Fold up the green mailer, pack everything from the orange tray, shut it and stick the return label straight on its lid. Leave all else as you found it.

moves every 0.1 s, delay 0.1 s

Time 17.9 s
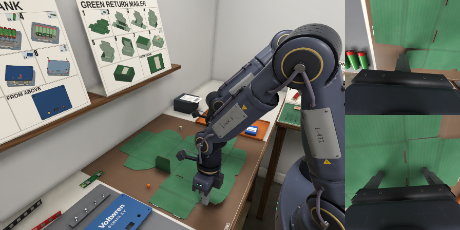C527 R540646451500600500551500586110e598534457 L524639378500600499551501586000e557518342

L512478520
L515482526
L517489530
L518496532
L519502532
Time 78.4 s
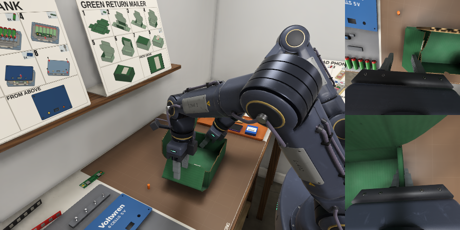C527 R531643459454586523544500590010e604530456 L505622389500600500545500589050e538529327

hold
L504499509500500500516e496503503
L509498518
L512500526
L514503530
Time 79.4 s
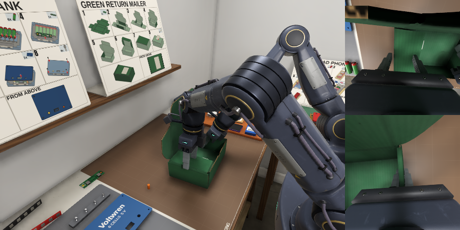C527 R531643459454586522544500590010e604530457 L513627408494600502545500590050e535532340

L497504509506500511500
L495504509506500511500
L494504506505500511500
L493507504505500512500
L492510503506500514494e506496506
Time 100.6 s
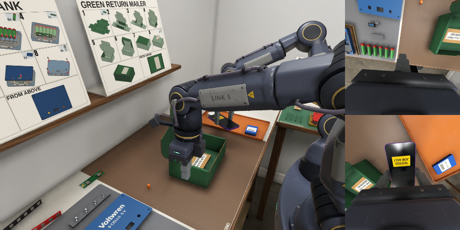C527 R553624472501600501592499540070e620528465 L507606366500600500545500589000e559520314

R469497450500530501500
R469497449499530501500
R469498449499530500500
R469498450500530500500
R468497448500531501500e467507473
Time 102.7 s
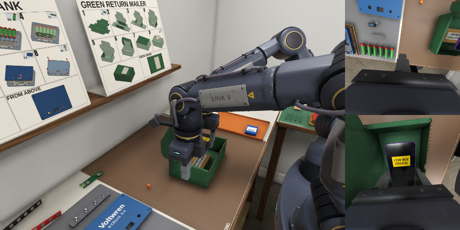C527 R525625431499600500589501455070e594532447 L507606366500600500545500589000e559520314

R499547502
R500535500
R501521500
R502511500500500500516
R501503500
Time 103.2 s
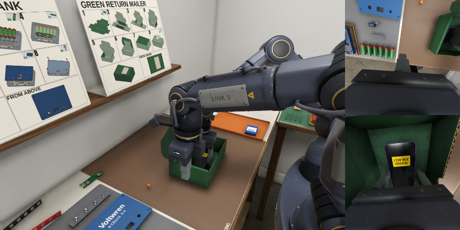C527 R525642431500600500589500455070e587538447 L507606366500600500545500589000e559520314

R501501500
hold
hold
hold
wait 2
R503474501
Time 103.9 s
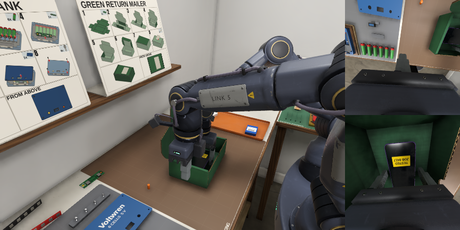C527 R525643431500600500589500455086e587538447 L507606366500600500545500589000e559520314

R506452504e523481505
R515451519e532479512
R525467537e535483518
R531483548e535488521
R532491552500500500488
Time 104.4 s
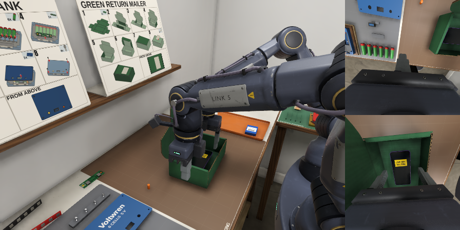C527 R532625441500600500589500455086e603529453 L507606366500600500545500589000e559520314

R533494554
R532495553
R532495553
R533495553
R533494553
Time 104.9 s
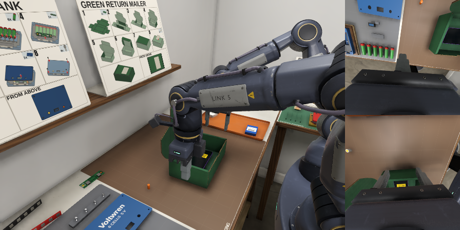C527 R549622469499600500589500455074e619526461 L507606366500600500545500589000e559520314

R534495553
R538496546
R546497539
R554500521
R558502503500499499500
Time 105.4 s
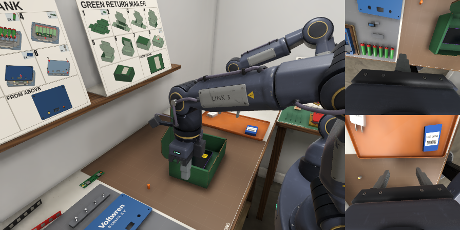C527 R570620492499600500589500455074e634523462 L507606366500600500545500589000e559520314

R561504490
R556504485
R536503489
R514501496
R501500499500500500500
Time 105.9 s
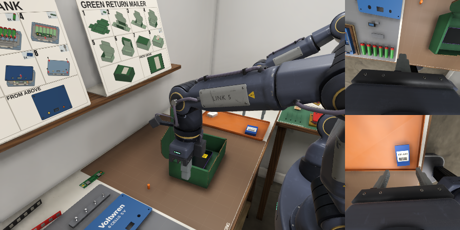C527 R595622488500600500590500456074e648519453 L507606366500600500545500589000e559520314

hold
R500499499
hold
hold
hold
hold
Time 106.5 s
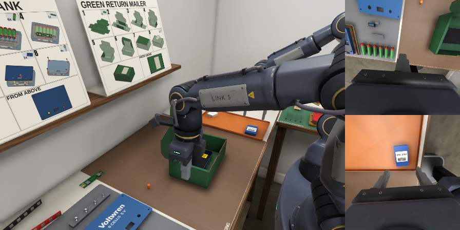C527 R594622488500600500590500456074e648519453 L507606366500600500545500589000e559520314

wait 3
R503516505
R506532510
R507539512
R507536511e485512523
R504528506
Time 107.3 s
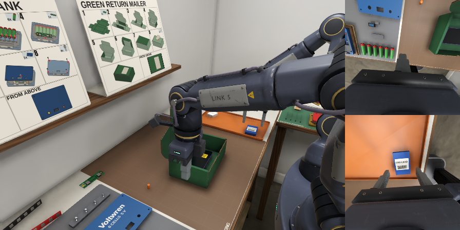C527 R596637493500600500590500456074e642522461 L507606366500600500545500589000e559520314

R502522502
R501516500
R501511500
hold
R501501499
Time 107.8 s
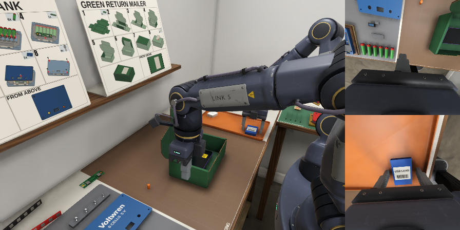C527 R597645493500600500590500456074e638525466 L507606366500600500545500589000e559520314

hold
R500499499500500500460
R500499500500500500460
R500499500500500500460
hold
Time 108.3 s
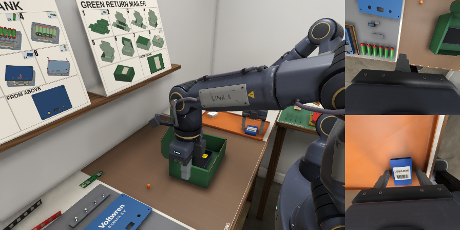C527 R597645493500600500590500456061e638525466 L507606366500600500545500589000e559520314

R501499499500500500460
R501500499500500500490
R501500499500500500490
R500499499500500500490
R500500499500500500490
hold
R501499500
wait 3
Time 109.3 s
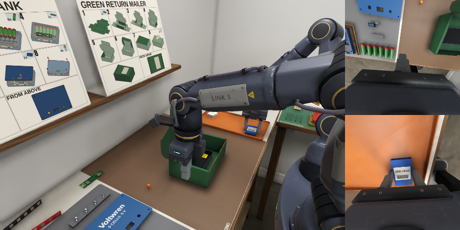C527 R597645493500600500590500456050e638525466 L507606366500600500545500589000e559520314

R501486499
R501471498
R503457493
R503453485500498500500
R489463474500489500500
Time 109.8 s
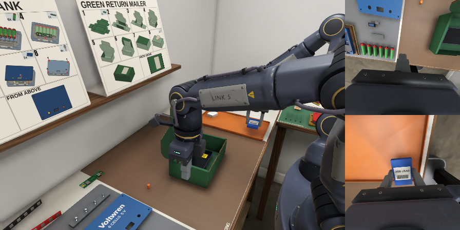C527 R598632492500600500590500456050e643521460 L507606366500600500545500589000e559520314

R471478464500480500500
R460491460500475500500
R455496458500473500500
R454498458500473500500
R454499458499473500500
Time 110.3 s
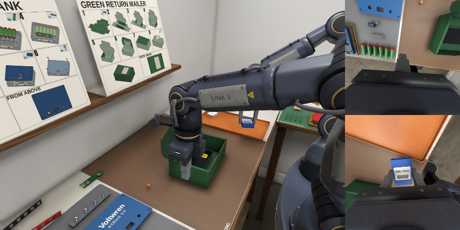C527 R580624473500600501600500493050e643519455 L507606366500600500545500589000e559520314

R454499458499473500500
R455499459500473500500
R456498459500474501500e462512507
R456498459500474501500
R454499459499473501500
